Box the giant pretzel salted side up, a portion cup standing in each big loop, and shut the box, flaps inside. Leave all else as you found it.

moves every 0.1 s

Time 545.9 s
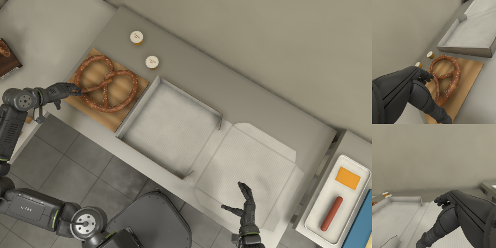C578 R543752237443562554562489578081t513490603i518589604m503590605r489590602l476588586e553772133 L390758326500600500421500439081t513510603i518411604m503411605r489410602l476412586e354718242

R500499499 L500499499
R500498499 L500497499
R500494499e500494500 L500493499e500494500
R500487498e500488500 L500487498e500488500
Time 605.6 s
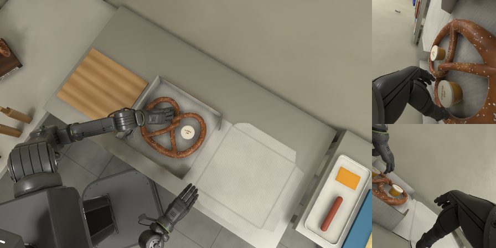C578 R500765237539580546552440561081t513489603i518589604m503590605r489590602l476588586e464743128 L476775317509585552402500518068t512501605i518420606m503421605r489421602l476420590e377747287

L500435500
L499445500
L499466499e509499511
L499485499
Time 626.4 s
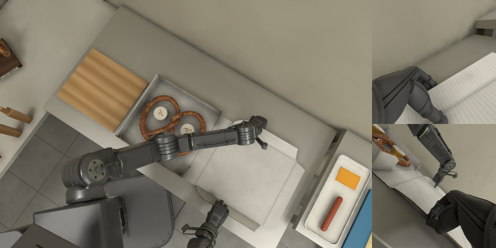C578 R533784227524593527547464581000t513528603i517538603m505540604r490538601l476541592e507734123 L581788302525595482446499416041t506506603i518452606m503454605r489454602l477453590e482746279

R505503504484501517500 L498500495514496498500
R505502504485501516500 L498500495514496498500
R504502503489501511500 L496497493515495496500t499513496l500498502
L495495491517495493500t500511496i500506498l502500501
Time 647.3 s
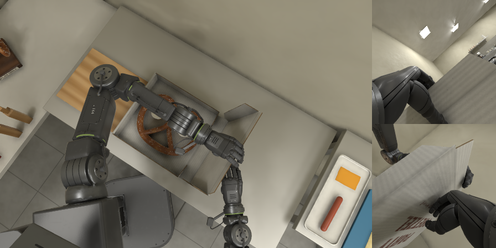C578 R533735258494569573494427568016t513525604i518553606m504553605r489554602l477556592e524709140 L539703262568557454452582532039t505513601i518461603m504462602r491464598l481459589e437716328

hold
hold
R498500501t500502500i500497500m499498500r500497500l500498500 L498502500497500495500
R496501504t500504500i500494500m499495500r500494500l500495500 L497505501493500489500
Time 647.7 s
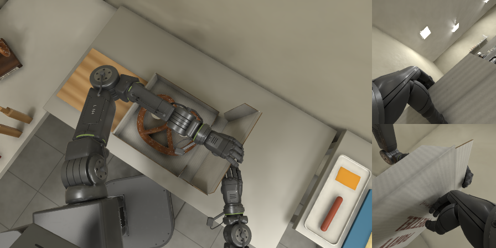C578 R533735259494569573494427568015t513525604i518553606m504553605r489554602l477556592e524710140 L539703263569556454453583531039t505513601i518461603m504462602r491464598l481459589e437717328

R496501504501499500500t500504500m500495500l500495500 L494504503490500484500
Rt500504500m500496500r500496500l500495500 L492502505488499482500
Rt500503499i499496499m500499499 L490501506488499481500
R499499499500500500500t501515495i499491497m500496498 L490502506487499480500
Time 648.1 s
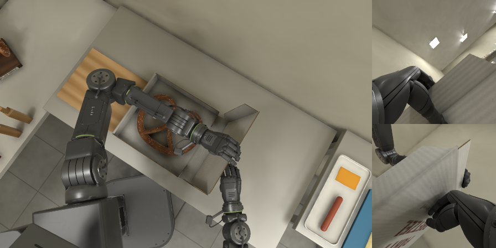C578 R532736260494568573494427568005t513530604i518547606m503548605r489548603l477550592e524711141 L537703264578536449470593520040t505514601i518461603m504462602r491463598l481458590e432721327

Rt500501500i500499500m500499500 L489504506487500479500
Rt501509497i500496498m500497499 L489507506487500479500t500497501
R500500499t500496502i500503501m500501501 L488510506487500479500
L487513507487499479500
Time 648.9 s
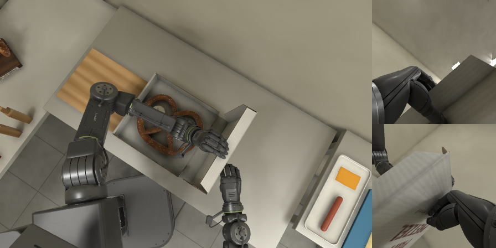C578 R532736260494568573494427568003t513532605i517547605m503547605r489548603l477549592e524710141 L529709269583483446514599491035t505509602i518461603m504462602r491463598l481457590e430734319

L492534503496500494500
L495532501501500502500
L498523500r501504498l500501499
L499511499l500501500
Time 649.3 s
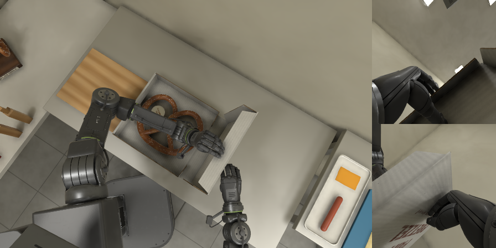C578 R532736260494568573494427568003t513531605i517547605m503547605r489548603l477549592e524710141 L528719270582479447518598489040t505511602i519458604m504458604r491460600l481459589e429738317

L499495499m500504498
L499480499l500501500
L499468499m500504498r500503499
L497462500501500503500m500502499r500501499
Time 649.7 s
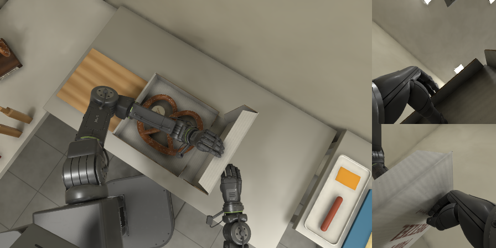C578 R533736260494568573494427568003t513531605i517546605m503547605r489548603l477549592e524710141 L528714270582480447517598490037t505511602i518460603m504461603r491462599l481460589e428736318

Ri501501500 L492462503r500502499
L484465508
L473470515499500498500
L464478521499500496500
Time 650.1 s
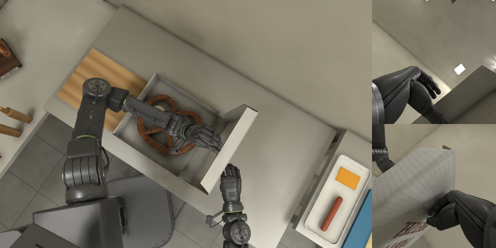C578 R532736260494568573494427568003t513531605i518547605m503547605r489548603l477549592e524710141 L523703273583482447515598490037t505511602i518461603m504462602r491464598l481460589e423728323

L462494528501499500500e464459511
Ri499500500 L463510533505498505500e454467502
L463521537509496510500e445479490
R499499499 L461527540512495512500e440492478
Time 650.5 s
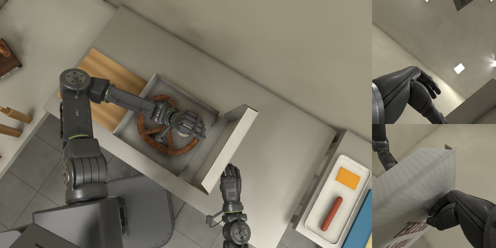C578 R532736260494568573494427568003t513531605i517547605m503547605r489548603l477549592e524710141 L511704284584488448511599495037t505511602i518461603m504462602r491464598l481460589e409716324

L460530544513495514500e441499471
Ri500501501 L459531546513495515500e447502468
L460532545513494515500e454502468
L460533543513494515500e462504469
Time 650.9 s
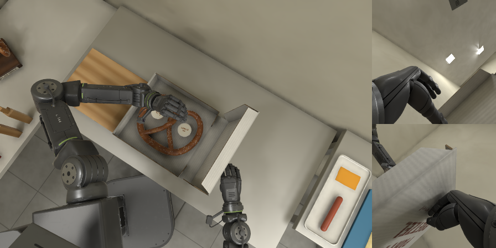C578 R532736260494568573494427568003t513531605i517547606m503547605r489548603l477549592e524710141 L500713297587507451497600508037t505511602i518461603m504462602r491464598l481460589e390716315

Ri501500500 L461534537513494516500e468506469
R499500499 L461535529513494516500e471508468
R495507501 L462535520513494517500e473506468
R491518504i500501500 L463536512514493517500e475504468
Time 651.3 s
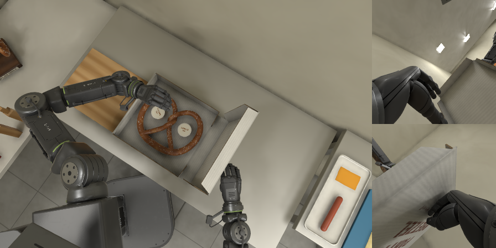C578 R532736260494568573494427568003t513531605i518547606m503547605r489548603l477549592e524711141 L486727311587532461476594524037t505511602i518461603m504462602r491464598l481460589e379718304

R487527507 L464536507514494517500e476504467
R485532508 L464536504515494517500e479506466
R484533509 L464536503515494517500e482507466
R484533508 L464536503515494518500e484507466
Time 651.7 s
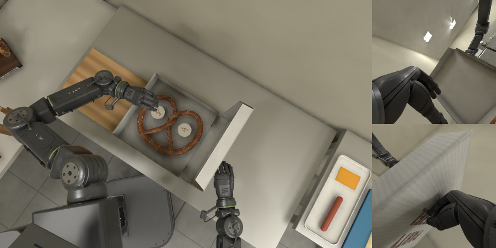C578 R528745263493568573494427568003t513531605i518547606m503547605r489548603l477549592e521719144 L475739313582551473459584535037t505511602i518461603m504462602r491464598l481460589e371720292

R484533508i500501500 L465536503514494518500e486506467
R484533508 L465536504514494517500e488506468
R488526506 L465536504515494517500e490505469
R492515504 L465536504515494517500e491504470
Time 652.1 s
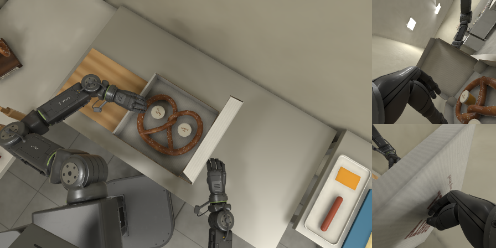C578 R523757266493568573494427568003t513531605i518547605m503547605r489548603l477549592e517729147 L461753315569571491439565545037t505511602i518461603m504462602r491464598l481460589e367722281

L465536503515494518500e493504471
L466535503514494517500e494504472
L473527502511496514500e496503479
Le497500489
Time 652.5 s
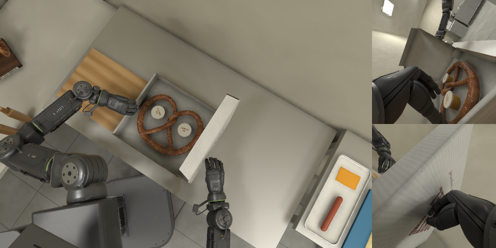C578 R522759266494568573494427568003t513531605i518547605m503547605r489548603l477549592e516730148 L450766317555583508425544550037t505511602i518461603m504462602r491464598l481460589e365724272

Ri501500500
L498501499
hold
hold
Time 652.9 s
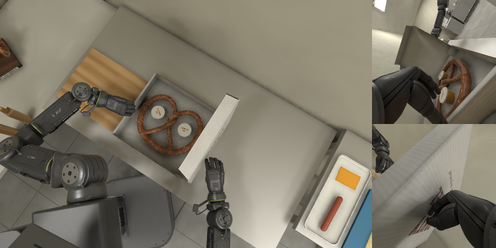C578 R522759266494568573494427568003t513531605i518547605m503547605r489548603l477549592e516730148 L448767318552585510424541550037t505511602i518461603m504462602r491464598l481460589e365723271

hold
Ri499500500
hold
L500499498
R499499499
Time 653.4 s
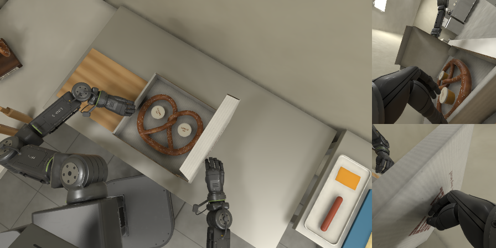C578 R522759266494568573494427568003t513531605i517546605m503547605r489548603l477549592e516730148 L448767318552585510424541550037t505511602i518461603m504462602r491464598l481460589e365723271

hold
hold
Lt503498501i500497501m500493502r499494502l498496501
Ri501502501 Lt503505499i500494502m500492503r498490504l496492503
hold
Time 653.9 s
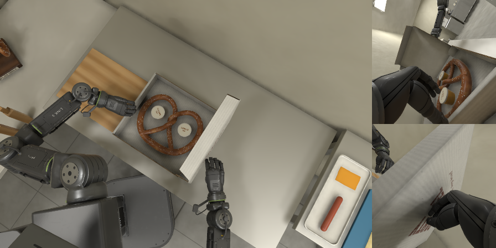C578 R522759266494568573494427568003t513531605i517546605m503547605r489548603l477549592e517730148 L449767317552585510424541550041t507511602i518458604m504457604r490459600l479456590e365723271

hold
hold
hold
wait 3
R500516498 L501507497e504511495
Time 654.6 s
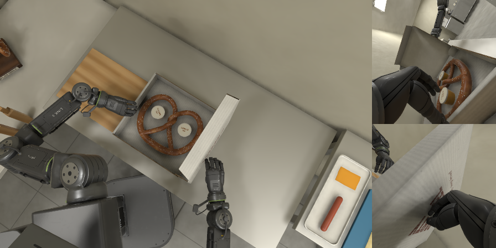C578 R522759266494568573494427568003t513531605i518547605m503547605r489548603l477549592e517730148 L449767317552585510424541550049t508516601i518455605m504454605r489454602l477452592e365723271

R501532498 L504516496e508520491
R501545498 L505521494e510522491
R501548498 L506520494
R501548497i500501500 L506515494
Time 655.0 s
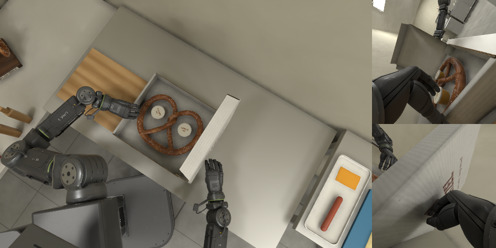C578 R523771266493568573494427568003t513531605i518547606m503547605r489548603l477549592e512737150 L450773316552585510424541550049t508516601i518455605m504454605r489454602l477452592e368730268

R501546497 L505509495500499500500
R502541497 L503504496
R501535498
R498525500i500502501 Lt500499500
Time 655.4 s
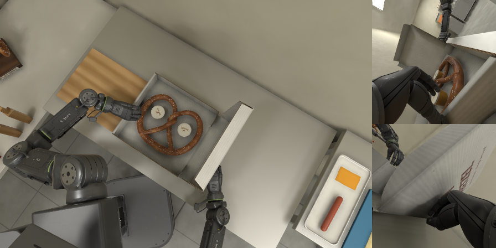C578 R524786265493568573494427568003t513531605i518546605m503547605r489548603l477549592e506744155 L452776315552585511423541550050t507517600i518455605m504454605r489454602l477452592e368731268

R494516502i500503501 Lt500497501
R491505504 Lt501494502
R490496505 Lt501488504
R489490506 L500499499t501487504
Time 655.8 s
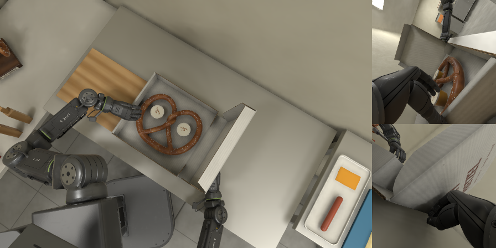C578 R523789266494568573494427568001t513532604i517545605m503547605r489548603l477549592e504746156 L451776315551585511423540549049t506516600i518455605m504454605r489454602l477452592e368731268

R489487506
R487486507i501506501
R485487508i501508502
R482490510i501510503 Lt502490503
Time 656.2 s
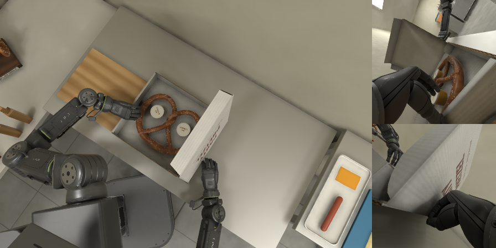C578 R520784268494568573494427568001t513531605i517541602m503547605r489548603l477549592e505745155 L451776316551585511423540549048t506515601i518455605m504454605r489454602l477452592e368731268

R479494511i502512504
R477497513i502514505
R477500513i502516506
R480503512i503517506 Lt503487505
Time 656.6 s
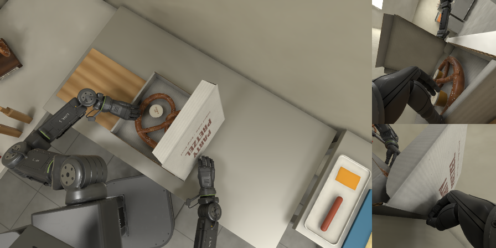C578 R516782270494568573494427568002t513531605i517543604m503547605r489548603l477549592e505745155 L451775315551585512423540549051t504518599i518455605m504454605r489454602l477452592e368730268

Ri503518506
Ri503513503
Ri502507501
Ri502505501
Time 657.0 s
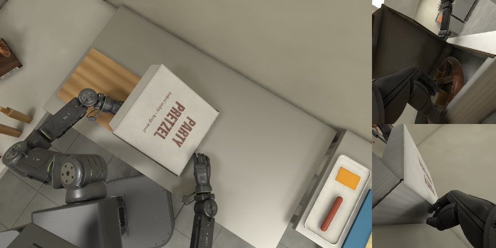C578 R513783272494568573494427568007t513531605i519554607m503547605r489548603l477549592e503746157 L451776315551585511423540549047t506514601i518455605m504454605r489454602l477452592e368731268

Ri501503500
Ri501502500 L497494501
Ri500501500 L491484506501501500500e500500499
Ri500499500 L480479516501500501500e500499501
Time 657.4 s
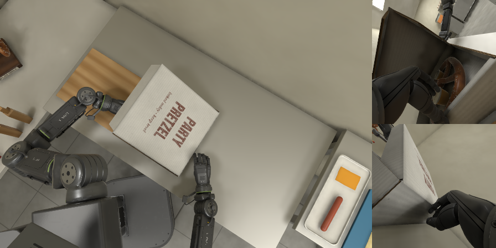C578 R513783273494568573494427568006t513531605i519553607m503547605r489548603l477549592e503746157 L450773317552585511423540550042t508509603i518455605m504454605r489454602l477452592e368730268

L468480528502500503500e498495507
Ri500498500 L464480534503500504500
Ri500497499 L470474533503500505500
L482462527504500505500
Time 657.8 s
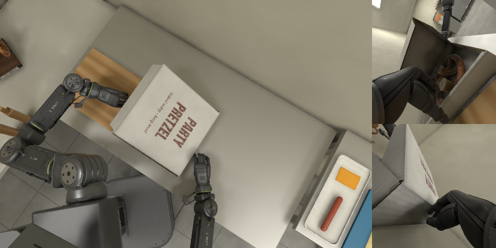C578 R513783273494568573494427568004t513531605i518549606m503547605r489548603l477549592e504746157 L439765328547587513421535551038t508505604i518455605m504454605r489454602l477452592e367727271

Ri499498499 L494450519504500505500e493476518
Ri499499500 L505441511504500505500e496481517
Ri499499500 L512438505504500505500e499487516
Ri500499500 L517439498503500505500e501491516
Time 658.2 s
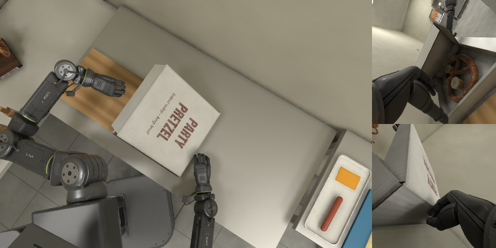C578 R513783272494568573494427568003t513531605i517547605m503547605r489548603l477549592e504746157 L441746332542589517419528552038t508505604i518455605m504454605r489454602l477452592e365720277

L522442490503500504500e503493517
L530453481503500504500e504495516
L540470473e509505517
L544488470502500502500e512513516
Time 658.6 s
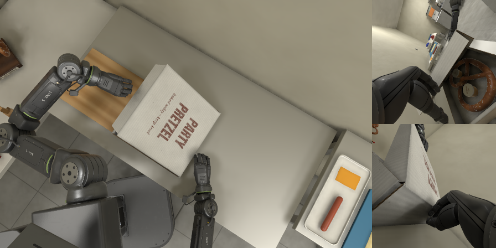C578 R513783273494568573494427568003t513531605i517546605m503547605r489548603l477549592e503746157 L451732326537591520418522553038t508505604i518455605m504454605r489454602l477452592e366718283

L542503471e514518513
Ri501501500 L532508478e512518508
L518506486i499498501e508513504
Ri501502500 Li500492504
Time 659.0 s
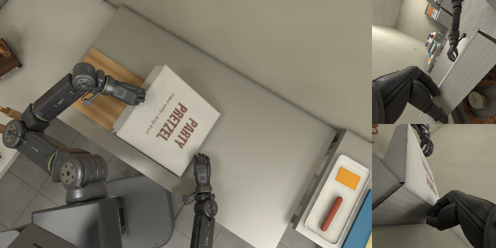C578 R513783273494568573494427568002t513531605i518545605m503547605r489548603l477549592e504746157 L461734320537591521418521553031t508505605i517464601m504458603r489454602l477452592e370723286

Li500486506m499495503
Ri501504501 Li500480507m498491505
L502502497m497488506
Li502480506m497485506
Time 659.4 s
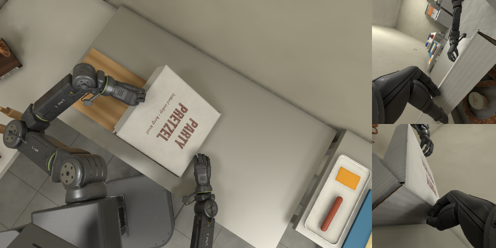C578 R513783272494568573494427568002t513531605i518545604m503547605r489548603l477549592e504746157 L461733320537591521418521553032t508505605i516463603m503457604r489454602l477452592e370724286

Ri501505502 Li503481506m498483507
Ri501506502 Li504481506m501481507
Li505481505m503481506
Ri501507502 Li504486504m504481505
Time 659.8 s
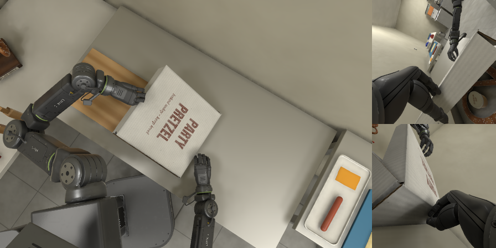C578 R513783272494568573494427568002t513531605i518544604m503547605r489548603l477549592e504746157 L460733320537590521418521553035t508505605i518461605m504454606r489454602l477452592e370724286

Ri501508502 Li501491502m504482504
Li499491502m502484504
Ri501509503 L501500497i498491503m499485505
L495494502i498491502m496486505
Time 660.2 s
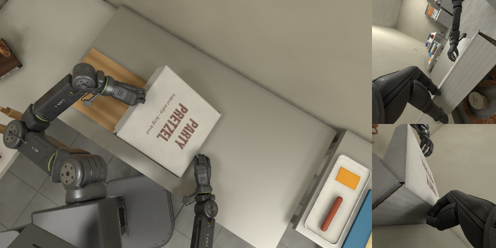C578 R513783272494568573494427568002t513531605i517545605m503547605r489548603l477549592e504746157 L461733320537590521418521553034t508505605i517463604m505453605r489454602l477452592e370724286

L493487504i498491502m495489505
Ri501509502 L499480501i499491502m494493504
L504478497i501491501m500508498
L504484495i502498500m503511496
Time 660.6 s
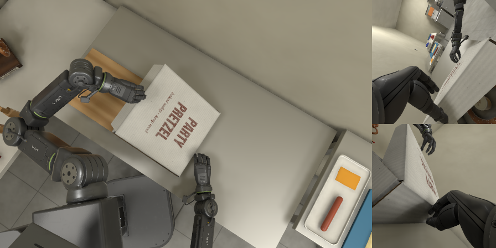C578 R513783273494568573494427568005t513531605i518551606m503547605r489548603l477549592e504746157 L461727320537591521418521553043t508505604i516450606m501447609r489454602l477452592e371722288

Ri500503500 Li502502499m504509496
Ri500502500 Lm502505498
Ri500501500 Li501503500m501502499
hold
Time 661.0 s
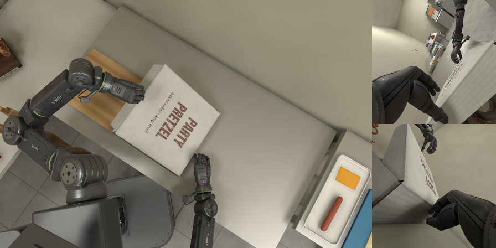C578 R513783273494568573494427568005t513531605i518551606m503547605r489548603l477549592e504746157 L461726320537591521418521553039t508505604i518454606m504454606r489454602l477452592e371721290

Ri501500500 Li500501500
Ri500499500 Lt500509497
Lt500510497
Ri500498500 Lt500509497
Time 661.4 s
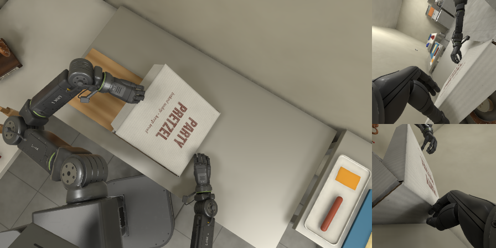C578 R513783273494568573494427568005t513531605i518549606m503547605r489548603l477549592e504746157 L461726320537591521418521553046t508513602i518455605m504454605r489454602l477452592e371721289

hold
Ri500498500
hold
hold
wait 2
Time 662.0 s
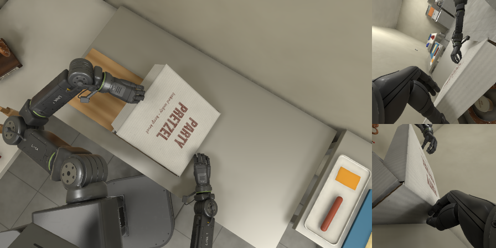C578 R513783273494568573494427568003t513531605i518547606m503547605r489548603l477549592e504746157 L461726320537591521418521553049t508515601i518455605m504454605r489454602l477452592e371721289

L507499499504500506500
L514500500508500513500e510484528
L520500500512500518500e516481539
L521500500513500519500e522478543
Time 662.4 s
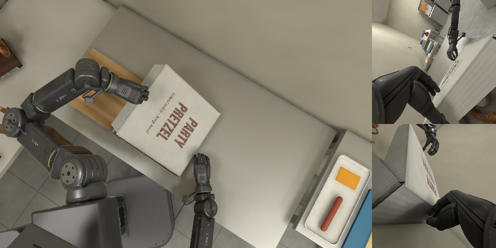C578 R513783273494568573494427568003t513531605i518547606m503547605r489548603l477549592e503746157 L464726320526593527417508555049t508515601i518455605m504454605r489454602l477452592e373717297

L521500500513500518500e524475542
L520501500511501516500e526477539
L516506498505501507500e517490522
L510512497498500497500
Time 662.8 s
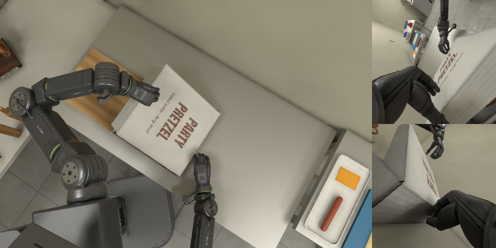C578 R513783273494568573494427568003t513531605i518547606m503547605r489548603l477549592e504746157 L471727321509592539418485555049t508515601i518454605m504454605r489454602l477452592e381710309

L498521502492500488500
L486528508490500483500e481539458
L478534512488500481500e482545449
L476538513488500481500
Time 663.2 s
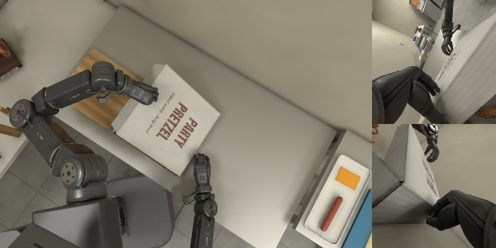C578 R513783273494568573494427568003t513531605i518547606m503547605r489548603l477549592e503746157 L469736323524593529417505555049t508515601i518454605m504454605r489454602l477452592e376720299

L478541513489500482500
L481542511490500484500
L486541507490500485500
L492539503491500486500
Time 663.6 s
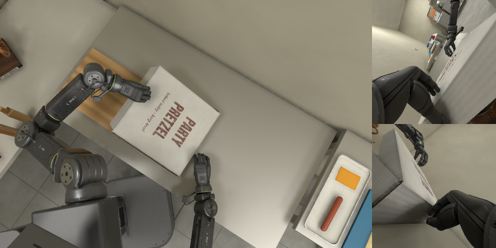C578 R513783273494568573494427568003t513531605i518547606m503547605r489548603l477549592e503746157 L463750327543589516420528553049t508515601i518455605m504454605r489454602l477452592e375733285

L498535499492500487500
L502531497492499488500
L504528496493500490500t500496501e509516489
L504526496494500491500t501493502e505509494
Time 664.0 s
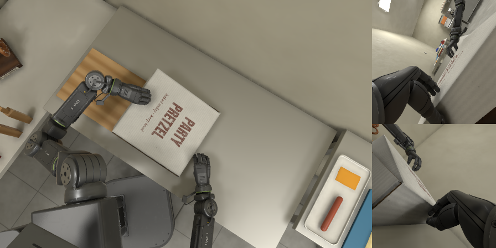C578 R513783273494568573494427568003t513531605i518547606m503547605r489548603l477549592e503746157 L463760327554583509425543550051t507518600i518455605m504454605r489454602l477452592e379741278

L501525498494500491500t501489504e505508496
Ri500501500 L498523500495500492500t501483506
L492516504496500495500e502502500
Ri500502500 L487509507e497496504
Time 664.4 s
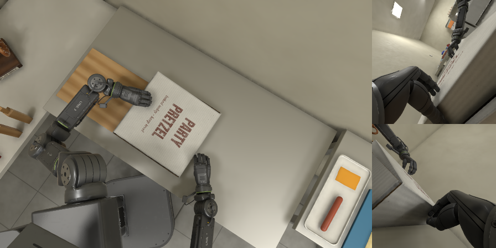C578 R513783272494568573494427568003t513531605i517545605m503547605r489548603l477549592e504746157 L463769327563577503430555546046t507512602i518453606m504454605r489454602l477452592e380743277

L483503510i500502499e492488508
L482502511500500500500e490485509
Ri501502500 L486507508e494490507
L491513505
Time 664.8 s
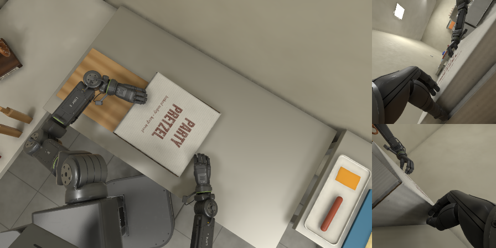C578 R513783272494568573494427568003t513531605i518547605m503547605r489548603l477549592e504746157 L458770330564577502431556546035t508501605i518453606m504454605r489454602l477452592e378739280

L496517501i500502499
L498519500t501501500i500503499
Ri500501501 L500515499t504500501
Li500501500
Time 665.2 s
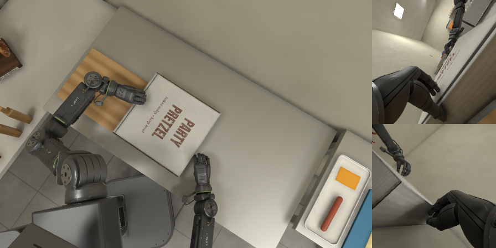C578 R513783273494568573494427568003t513531605i518547605m503547605r489548603l477549592e504746157 L457776331564577502431556546035t507501605i518455605m504454605r489454602l477452592e379741280

Lt501498501
Li500499500
Ri499501500
L500500499
hold
Ri500499500
R505496495t500495500i501505500m500506500r500506500l500506500 L497494501t500499500
